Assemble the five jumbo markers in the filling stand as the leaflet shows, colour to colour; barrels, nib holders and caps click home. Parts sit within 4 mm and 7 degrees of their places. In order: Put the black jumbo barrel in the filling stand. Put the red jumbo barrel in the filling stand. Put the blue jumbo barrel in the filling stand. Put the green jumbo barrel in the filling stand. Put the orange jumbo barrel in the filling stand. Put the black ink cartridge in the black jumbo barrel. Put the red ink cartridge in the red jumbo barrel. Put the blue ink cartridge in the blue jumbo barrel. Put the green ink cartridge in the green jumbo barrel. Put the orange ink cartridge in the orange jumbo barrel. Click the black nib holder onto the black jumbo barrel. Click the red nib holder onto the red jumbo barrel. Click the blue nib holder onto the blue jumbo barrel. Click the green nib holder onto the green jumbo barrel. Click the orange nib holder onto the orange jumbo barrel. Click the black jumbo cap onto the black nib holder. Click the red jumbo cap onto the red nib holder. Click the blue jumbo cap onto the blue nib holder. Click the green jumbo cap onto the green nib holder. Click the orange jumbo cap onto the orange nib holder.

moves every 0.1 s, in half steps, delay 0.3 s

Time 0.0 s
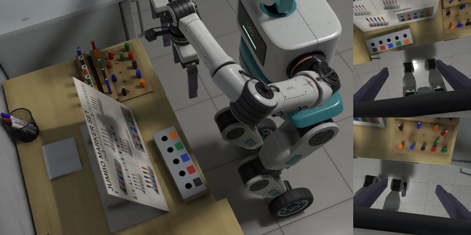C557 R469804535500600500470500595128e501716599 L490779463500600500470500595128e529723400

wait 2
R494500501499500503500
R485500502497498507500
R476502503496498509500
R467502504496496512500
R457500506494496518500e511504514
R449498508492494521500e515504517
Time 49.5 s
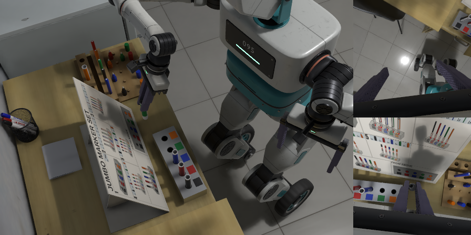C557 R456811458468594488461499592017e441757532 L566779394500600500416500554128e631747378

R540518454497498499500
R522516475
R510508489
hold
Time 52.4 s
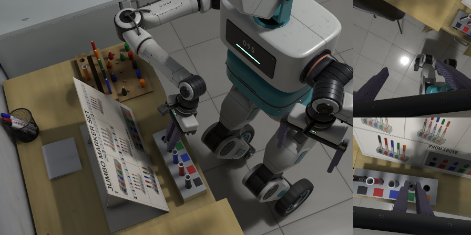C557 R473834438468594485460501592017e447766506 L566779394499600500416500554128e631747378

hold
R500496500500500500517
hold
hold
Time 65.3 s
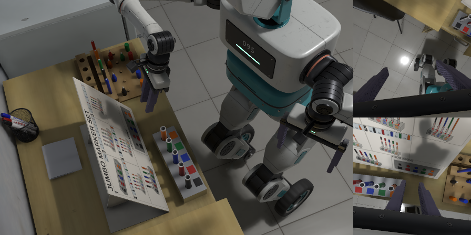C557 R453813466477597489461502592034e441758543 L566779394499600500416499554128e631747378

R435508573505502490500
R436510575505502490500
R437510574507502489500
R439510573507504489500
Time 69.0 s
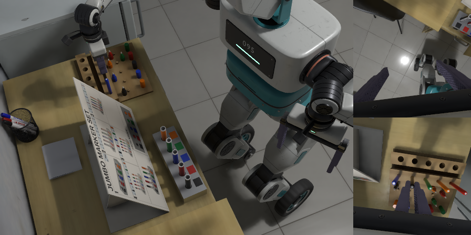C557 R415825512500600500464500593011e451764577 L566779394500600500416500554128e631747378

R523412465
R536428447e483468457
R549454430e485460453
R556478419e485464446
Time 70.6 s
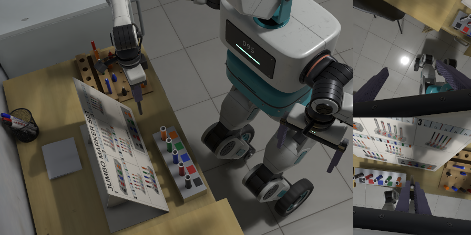C557 R456795454500600500462499593011e445743523 L566779394500600500416500554128e631747378

R561504416
R560504414498498501500
R560504414
R558504415498498501500
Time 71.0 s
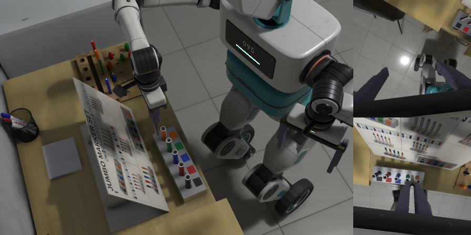C557 R469796434500600500461500592011e453742503 L566779394500600500416500554128e631747378

R555504422497498499500
R550506432
R533508451
R518510472
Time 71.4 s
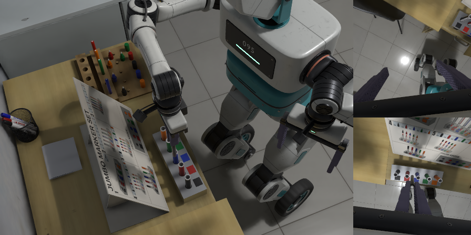C557 R481797418500600501460499592011e463742489 L566779394500600500416500554128e631747378

R507506489
hold
hold
R499508498498500501500
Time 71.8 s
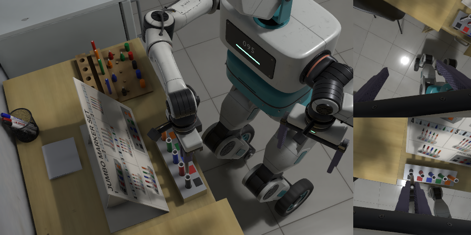C557 R489799406500600500460500591011e473743478 L566779394500600500416500554128e631747378

R498518497
R496522498498500501500
R497520499
R500518500
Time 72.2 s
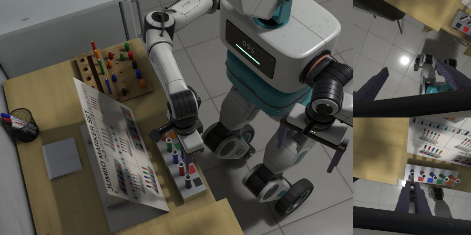C557 R489799406500600499460500591011e473743479 L566779394500600500416500554128e631747378

R500516500
R500516500
R500516500
R500510500
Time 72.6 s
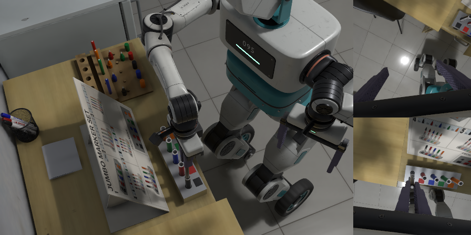C557 R489804405499600499460501591011e471746479 L566779394500600500416500554128e631747378

hold
hold
R500512500
R500528500
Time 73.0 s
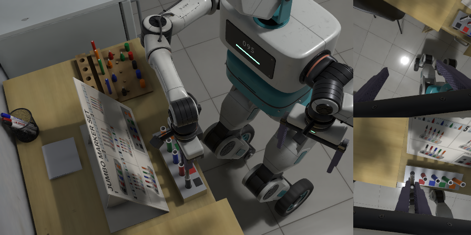C557 R489807406499600499460501591011e471747479 L566779394500600500416500554128e631747378

R499548498
R499562498
R500564500
R500556500
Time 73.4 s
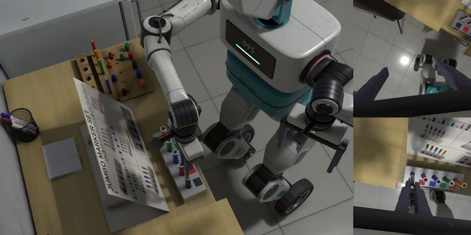C557 R489810406499600499460501592011e470749479 L566779394500600500416500554128e631747378

R500542500
R500526500
hold
R500502500
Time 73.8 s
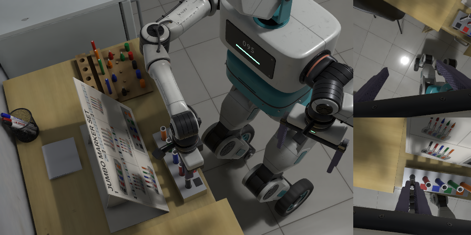C557 R489823405499600499460501591011e469755479 L566779394500600500416500554128e631747378

hold
hold
R500500500500500500523
hold
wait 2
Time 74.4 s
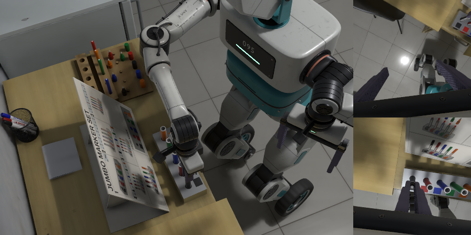C557 R489827405499600499460501591011e469757479 L566779394500600500416500554128e631747378

hold
hold
R500492500
R500480500
R494460509
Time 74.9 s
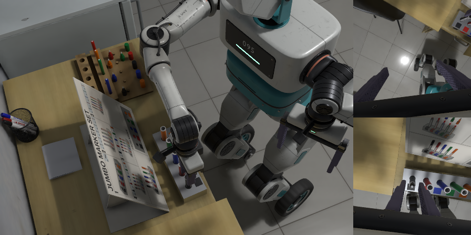C557 R489827405499600499460501591034e469757479 L566779394500600500416500554128e631747378

R484440524e483460522
R470442547
R455462572
R444484588
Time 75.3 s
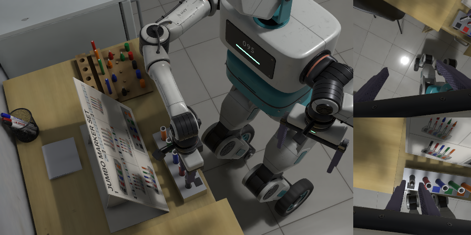C557 R488822406499600499460501591034e468755479 L566779394500600500416500554128e631747378

R442498592502502499500
R443504594
R443506594
R442506592
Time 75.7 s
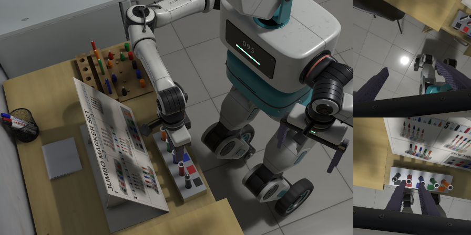C557 R477813423499600498460501592034e453748499 L566779394500600500416500554128e631747378

R442506592502502499500
R442506592
R442506592e484504597
R442506592e492502594
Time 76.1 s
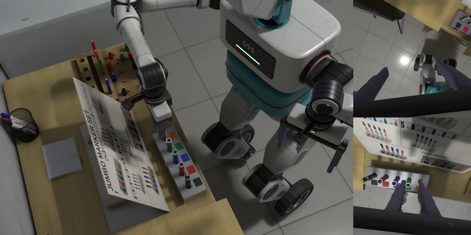C557 R466814441499600498460502592034e446750515 L566779394499600500416499554128e631747378

R442504592503502501500
R442504592
R444504593
R444504593
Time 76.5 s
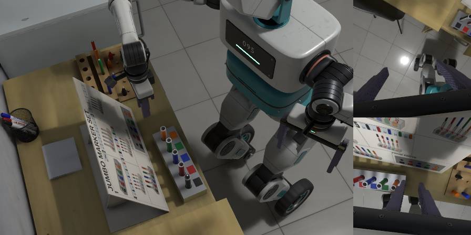C557 R452815465499600498461502592034e442752543 L566779394499600500416499554128e631747378

R442504592502502499500
R441504591
R442504590
R443504591503502501500
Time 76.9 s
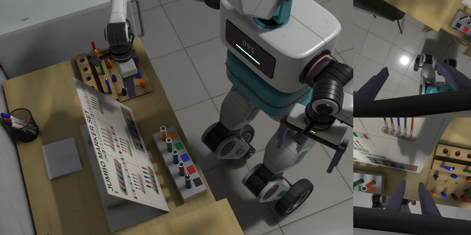C557 R441816483499600498462501592034e444755559 L566779394499600500416499554128e631747378

R442504592
R442506592
R442506592
R442504592
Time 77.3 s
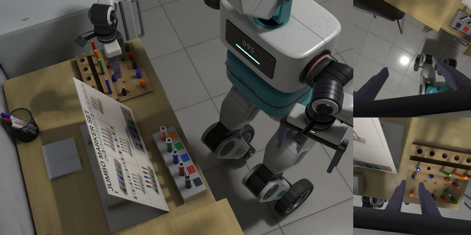C557 R426817506500600499463501593034e452760579 L566779394499600500416499554128e631747378

R442504592501502502500
R446504587
R449506581503502501500
R458508566
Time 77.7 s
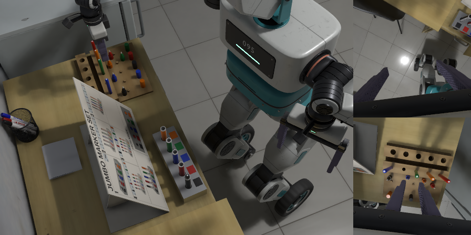C557 R415818525500600499464501593034e458761586 L566779394499600500416500554128e631747378

R474510542
R487508520
R494504506
R498500501500500500500
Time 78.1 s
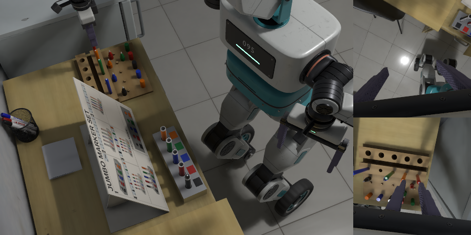C557 R404819542500600500465500594034e461763590 L566779394500600500416500554128e631747378

hold
hold
R502506499
R502516499
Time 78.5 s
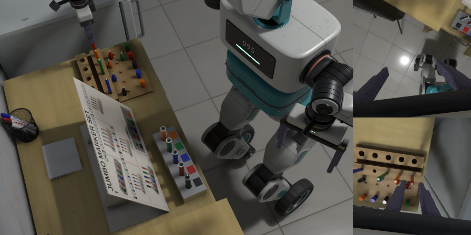C557 R402820545500600500465500594034e461763591 L566779394500600500416500554128e631747378

R501526502
R501530502
R503524501
R503516501
